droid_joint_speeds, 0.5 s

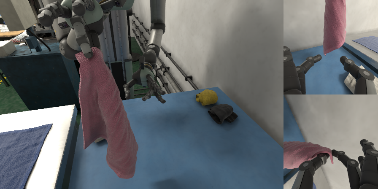R joints 24 -6 -41 117 75 -62 -32, 639 -41 1277, 92 8 -38, 39 -21 90, 0, tips 0 -10 146, 23 78 145, 0 7 148, -23 78 145. L joints -26 11 -19 115 -3 -6 85, 483 61 1034, 89 -41 -18, -43 -90 -9, 45, tips 0 33 145, 23 -99 133, 0 -30 147, -23 -98 133. Torso joints 936. Base. Camera 904 4 1378, -77 14 -62, 19 98 -2

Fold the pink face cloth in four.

[-0.02, -0.04, 0.02, 0.03, 0.03, 0.03, -0.81, 1.00, 0.000, 0.000, 0.000, 0.000, 0.000, 0.000, 0.000, 0.000, 0.000, 0.000, 0.000, 0.000, 0.00, 0.00, 0.00, 0.01, 0.00, 0.00, 0.00, 0.64, 0.000, 0.000, 0.000, 0.000, 0.000, 0.000, 0.000, 0.000, 0.000, 0.000, 0.000, 0.000, -0.002, 0.000, 0.000, 0.000]
